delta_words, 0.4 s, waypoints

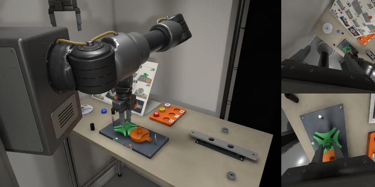R -80 513 798, 0 100 0, 61 0 79, 31. L -340 116 972, 0 100 0, 99 0 -17, 110. Base. Camera 586, -1 42 91, 100 2 0

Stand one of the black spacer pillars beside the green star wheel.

R left 26 up 37 away 7 tipaway 0 open 9 L right 0 B500500500
